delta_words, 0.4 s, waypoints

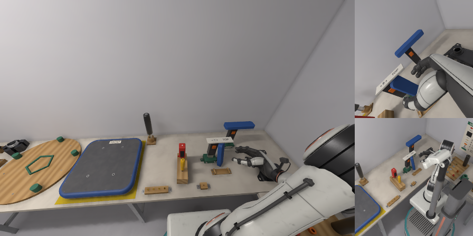R 367 626 432, -80 37 47, 57 23 79, 82, tips 21 15 177, 34 118 178, 9 118 178, -14 57 94, -30 55 85. Base. Camera 1566, 0 62 79, 100 0 0

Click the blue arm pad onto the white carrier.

R right 1 down 39 away 28 tipaway 16 cw 1 tipleft 3 close 1t500500500i500500500m500500500r500500500l500500500 B500500500
